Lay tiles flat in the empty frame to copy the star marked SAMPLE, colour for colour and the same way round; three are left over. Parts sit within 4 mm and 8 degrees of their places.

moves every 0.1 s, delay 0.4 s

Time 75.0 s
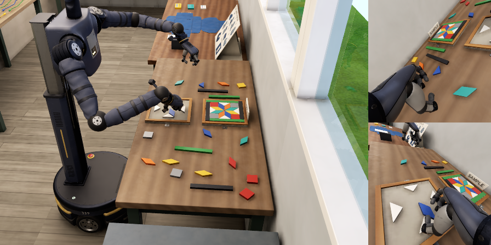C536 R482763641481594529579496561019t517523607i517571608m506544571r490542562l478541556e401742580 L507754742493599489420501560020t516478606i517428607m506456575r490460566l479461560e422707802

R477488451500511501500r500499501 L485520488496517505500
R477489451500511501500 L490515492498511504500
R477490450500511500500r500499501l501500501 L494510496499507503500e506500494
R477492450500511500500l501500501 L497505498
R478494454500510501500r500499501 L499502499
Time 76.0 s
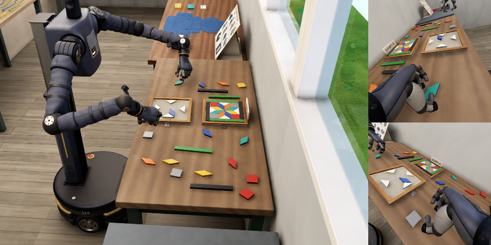C536 R459749590495594534597496526019t517523607i517571607m506544574r490540566l479540559e361728559 L492769731470594484461504592021t516478606i517428607m506456575r490460566l479461560e428716792

R499501498
R500501499
hold
hold
L500502500
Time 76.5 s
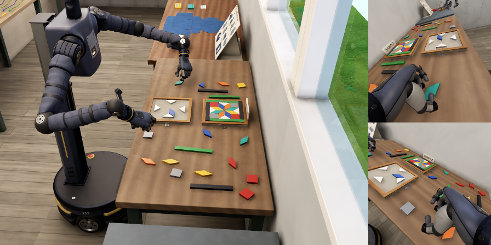C536 R455748582496594535598496520019t517523607i517571607m506544574r490540566l478539559e357728559 L492769731470594484461504592021t516478606i517428607m506456575r490460566l479461560e429716792

L500506500
L500512500
L500515500
L500515500
L500511500
L500507500
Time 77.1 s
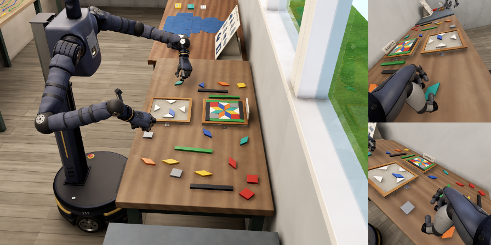C536 R455748582496594535598497520019t517523607i517571607m506544574r490540566l478539559e357728559 L492770731470594484461504592021t516478606i517428607m506456575r490460566l479461560e429717792

L500504500
hold
hold
Lt500496500i500504500
Lt501495500
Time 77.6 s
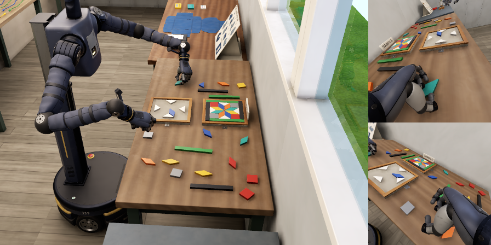C536 R455748582496594535598497520019t517523607i517571607m506544574r490540566l478539559e357728559 L492776731470594484461504592021t516478606i517428607m506456575r490460566l479461560e429719790

Li501505500
Li501505500
Lt500503500i500500501
Lt500500499i500502499m500500499l500500499
Lt500498499i500502499m500500497r500499498l501500497
Lr500500497
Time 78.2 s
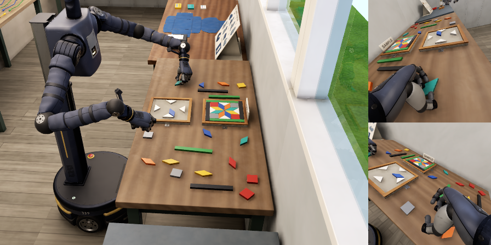C536 R455748582496594535598497520019t517523607i517571607m506544574r490540566l478539559e357728559 L492776731470594484461504592015t517474606i517432608m506456575r490460566l479461560e428719790

L500500500t500496499i501504499m500500497r500500497
L500494500t500496499i501506498m500500497r500500497l500500497
L500486499500501500500t500495499m500500497r500500497
L500481492500502500500t500494498i501507497m500500497
L500481482500503500500t500496498i501505498m500500497r500500497l501499498
L499486466500506500500t500497499i500504499m500500497r500499498
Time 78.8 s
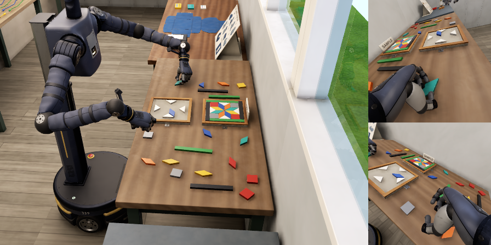C536 R455748582496594535598497520019t517523607i517571607m506544574r490540566l478539559e357728559 L492776731470594484461503592015t517474606i518433608m506456571r490460563l479461557e428718791

L499490452500509500500l500499499e521498478
L499495441500511500500r499498500e526499468
L500497436500512500500e528501459
L499500434500512500500e527502453
L498502434500512500500t500497498m500500501e525500449
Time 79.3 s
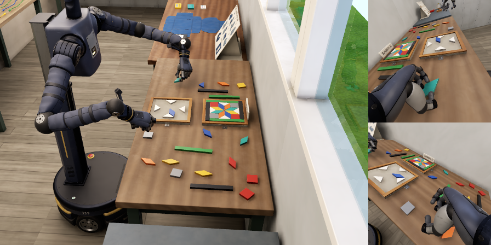C536 R455748582496594535598497520019t517523607i517571607m506544574r490540566l478539559e357728559 L492767721469594486468504595015t517474607i517433608m506456566r490459559l479460553e434717786

L498504434500512500500e522499444
L499506435500512500500t500496498i501505498m500499500e518497439
L499508442500510500500m500499499r500500499l500499499e514495441
L499507451500508499500t500495498i501506498m500499498r500499498
L499506466500506499500i501507497m500500497l500499498
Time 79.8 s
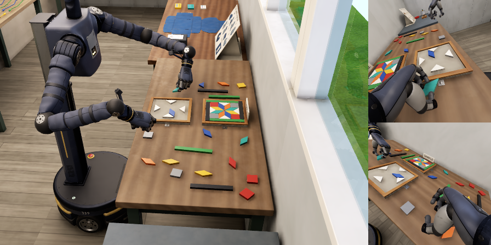C536 R455748582496594535598497520019t517523607i517571607m506544574r490540566l478539559e357728559 L491766687466594493489503599015t517474607i517433608m506456566r490458559l478460554e448718760

L499504478499504499500t500494498r500499498
L500503489499502500500m500500498
L500502494500501500500t500496498i501505498
Lt500498498i501504498m500500501
Lm500500502r500501501l501501501
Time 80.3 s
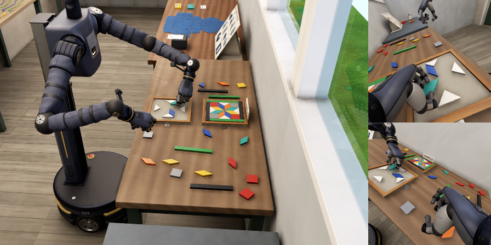C536 R455748582496594535598497520019t517523607i517571607m506544574r490540566l478539559e357728559 L491769662465594499505503600015t517474607i517433608m506455564r490457557l478459552e451716734

Lm500500503r500501502l501501502
hold
hold
L501504500499500499500
L501507500499499499500
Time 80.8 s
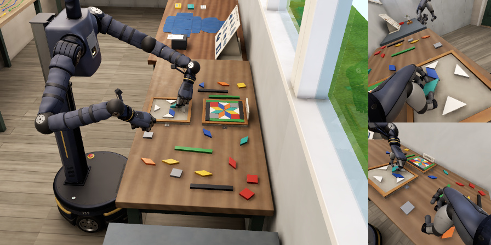C536 R455748582496594535598497520019t517523607i517571607m506544574r490540566l478539559e357728559 L490769659465594499507503600015t518474607i518433608m506455565r490458558l478459553e451715732

L500508501
L500507501
L500505500
L500503499
L500502499
L499502499
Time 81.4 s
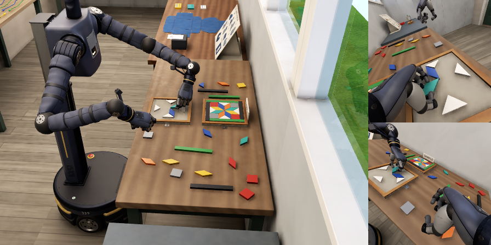C536 R455748582496594535598497520019t517523607i517571607m506544574r490540566l478539559e357728559 L491772659466594498506504600015t518474607i518433608m506455566r490458559l478459553e451717732

hold
L499501500
hold
hold
hold
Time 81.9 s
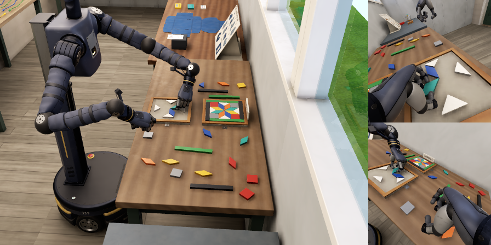C536 R455748582496594535598497520019t517523607i517571607m506544574r490540566l478539559e357728559 L490773659466594498506504600015t518474607i518433608m506455566r490458559l478459553e451717732

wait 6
Rt500498500i500501500 L500502500t499499499i500502499
Lt501500500i500501500
Ri500501500 Lt500502500i500498500
Lt500503500i500497500
hold
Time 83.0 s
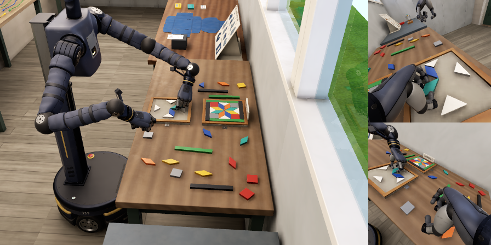C536 R455748582496594535598497520019t517523607i517571607m506544574r490540566l478539559e357728559 L490773659466594498506504600015t518474607i517433608m506455566r490458559l478459553e451717732

Lm500501503r500500502l500500502
R505501502 L500497500m500501505r500500503l501502503
R515501505 L500490500t499500500m500500506r500499504l501502503
R528502510e527498496 L502485504500498500500m500500505r500500502l501502503
R539504514500501500500e538500497 L504486511500495500500r500500502l500500502
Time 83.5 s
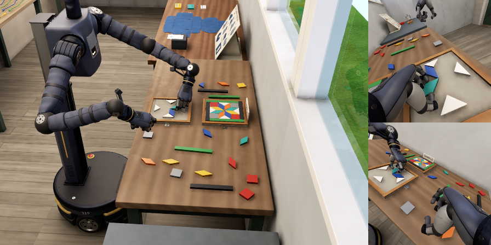C536 R455748582496594535598497520021t517521607i517572607m506544574r490540566l478539559e357728559 L490773659466594498506504600019t518477607i517430608m506456566r490458559l478460554e451717732

R547506516e546503501 L508487524500491500500
R552508518499501499500e551507508 L511486538500485500500m500500501r500500502l500500501
R555509520499501499500 L514484550499480500500r500501501l500500501
R555512521 L514484557499477501500r500501501l500500501e488494564
R555515520500502499500 L515485560500476501500r500501501l500499501
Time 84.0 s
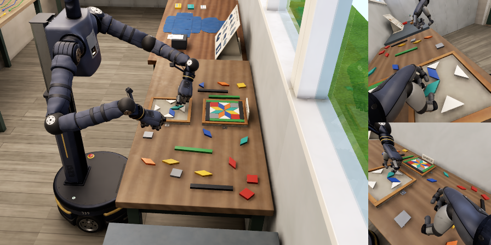C536 R471750587496594535598497519021t517521607i517572607m506544574r490540566l478539559e373728558 L491766663467594496499504600019t517477606i517430608m506456573r490458563l479461558e451716741

R556518519 L516486560500476500500
R556521519 L516488560500476500500r500501501
R556522520499501499500 L516489560500475501500r500501501
R552523519 L515489560500475501500e476486543
R545522517 L515491561500476500500e476484539
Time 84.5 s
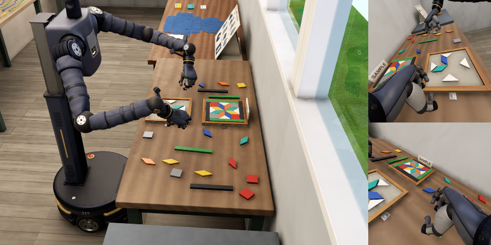C536 R500756597496594535598497518021t517521607i517572607m506544574r490540566l478539559e401732570 L500757692471594483459504591019t517477606i517430608m506456574r490459565l478461559e444714773

R535519513 L515491560500476500500
R524514508499502499500 L515492559500475500500
R514509505 L514494555500477500500
R507506502 L512496548500480500500
R503503501500500499500 L509497537500485500500
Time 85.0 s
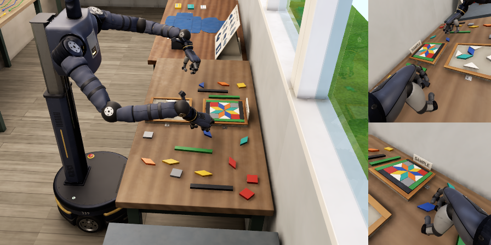C536 R525767606497594535598497517021t517521607i517572607m506544574r490540566l478539559e424729587 L508751724482594471423504563019t517477606i517430608m506456574r490460566l478461559e431709794

L506499526500489500500
L504500515501494500500
L502500508501497500500
hold
L501501501
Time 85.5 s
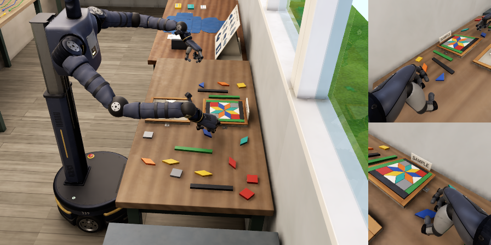C536 R529769608498594534599496516021t517521607i517572607m506544574r490540566l478539559e428727590 L515748747492594467406504535019t517477606i517430608m506456574r490460566l478461559e423705803

hold
hold
hold
hold
Re500493491
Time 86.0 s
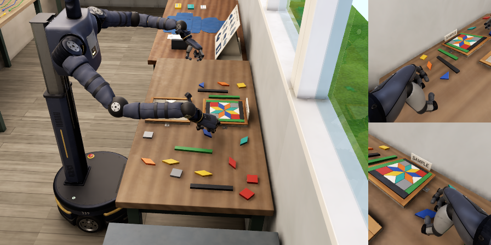C536 R529769607498594534599496516021t517521607i517572607m506544574r490540566l478539559e428728590 L515748749493594467405504532019t517477606i517430608m506456574r490460566l478461559e422705803

R501501500e500488486
Re500486485
R500501500e500487486
Re500487487
Re501486488
hold
Re501493494
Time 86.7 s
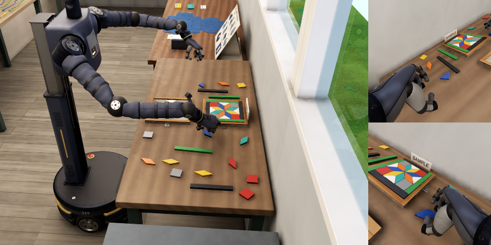C536 R529769607498594534599496516021t517521607i517572607m506544574r490540566l478539559e428723585 L515748749493594467405504532019t517477606i517430608m506456574r490460566l478461559e422705803

hold
hold
R500501500
hold
R500504500
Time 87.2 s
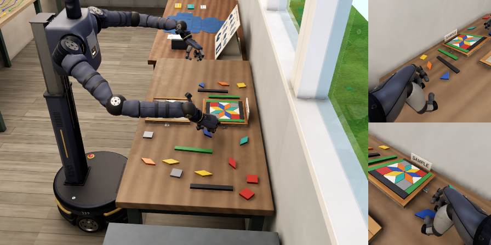C536 R529769607498594534599496516021t517521607i517572607m506544574r490540566l478539559e428719581 L515748749493594467405504532019t517477606i517430608m506456574r490460566l478461559e422705803

R500509500
R500513500500501500500
R500515500
R500513500
R500510500
R500506500
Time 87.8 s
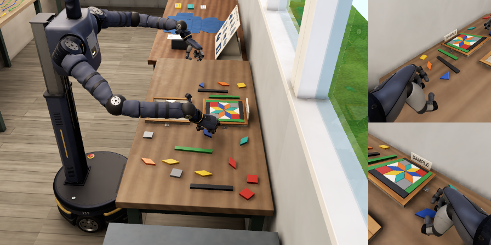C536 R529771607498594534599496516021t517521607i517572607m506544574r490540566l478539559e428720582 L515748749493594467405504532019t517477606i517430608m506456574r490460566l478461559e422705803

hold
hold
R501501500
hold
hold
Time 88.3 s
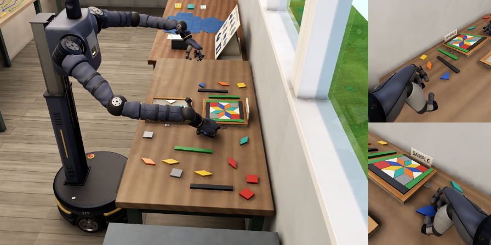C536 R529776608498594534599496515021t517521607i517572607m506544574r490540566l478539559e428721584 L515748749493594467405504532019t517477606i517430608m506456574r490460566l478461559e422705803

hold
Rt501505500i501495500
hold
Ri500495500
Ri500495500
Rt499498500i500499500
Rt499501499i500497499m500500499r500500499l501500499
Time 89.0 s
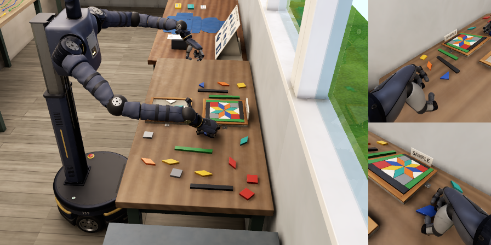C536 R529776608498594534599496515018t517523607i517570607m506544574r490540566l478539559e428721584 L515748749493594467405504532019t517477606i517430608m506456574r490460566l478461559e422705803

R500498499t500502498m500500497r500500497l501501497
R500491499t500505498i500496498
R498484502i501495499m500500497r500500497
R493481508500501500500t500505499i501494498m500500497r500500497l500500498
R485483516500502500500t500503499i501495498m500500497l500500498 L499501500
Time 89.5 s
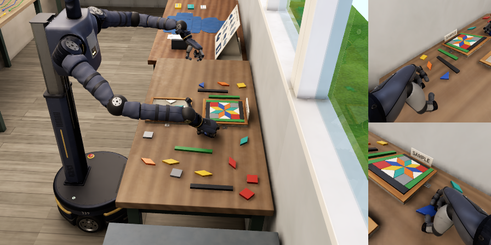C536 R529776607498594534599496515015t517525607i517566608m506544573r490540565l479539558e428721584 L515748749493594467405504532019t517477606i517430608m506456574r490460566l478461559e422705803

R476488527500503500500i501496498m500500497r500500497l500500498
R469493536501503501500i501495498m500500497r500501498l500501498
R464496542501504501500t500504498m500500497r500501498
R461498544500504500500t500505498i501494497m500500497r500501498l500501498
R460500546500505500500i501493497m500501498r500501498
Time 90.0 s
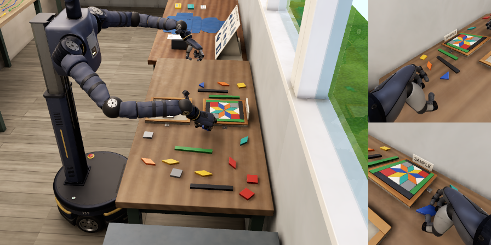C536 R524767614500594534599496512015t517525607i517567608m506544568r490540560l479540555e422721576 L515748749493594467405504532019t517477606i517430608m506456574r490460566l478461559e422705803

R460501546501505501500t500506498m500501498l500501498
R461503546501505501500r500501498
R461504546501504500500
R461506546500504500500r499501499e495517513
R463507543500504501500
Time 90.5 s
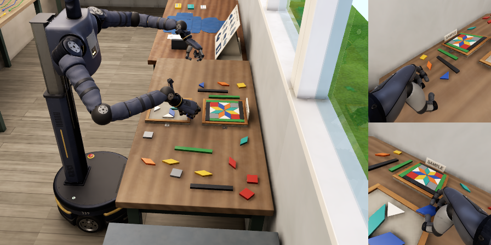C536 R503766637502594534600496504015t517526607i518567608m506544564r490541557l478541552e413727572 L515748749493594467405504532019t517477606i517430608m506456574r490460566l478461559e422705803

R467507537500504501500 L500501500
R474506529500503500500
R482505521500502500500t500505498m500500499
R489504513t500503498i500496498r500501500
R495503506t500502498m500500501r500500501l501500501
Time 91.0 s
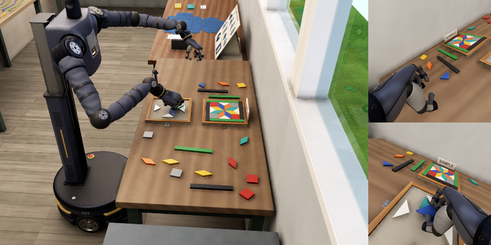C536 R484768660505594534600497496015t517526607i518567608m506545563r490542556l478542551e409737580 L515748749493594467405504532019t517477606i517430608m506456574r490460566l478461559e422705803

R498502502m500500503r500500502l501499502
Rt500502499r500499502
Rm500500502
R500501500500501500500
hold
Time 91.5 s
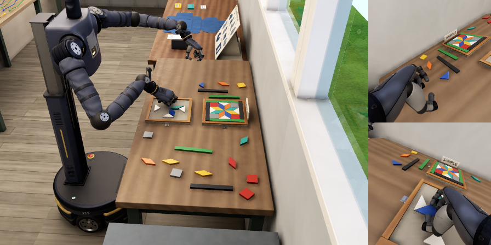C536 R478769666505594534600497494015t517526607i517567608m506545564r490542557l478542552e408741584 L515748749493594467405504532019t517477606i517430608m506456574r490460566l478461559e422705803

hold
hold
R500503500
R500506500500499499500
R500508500
R500508500
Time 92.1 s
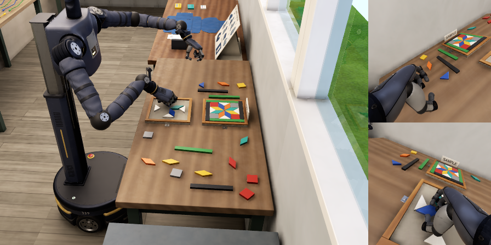C536 R478769666506594534600497493015t518526607i517567608m506545566r490542558l478541553e408741584 L515748749493594467405504532019t517477606i517430608m506456574r490460566l478461559e422705803

R500506500
hold
R500502500
hold
hold
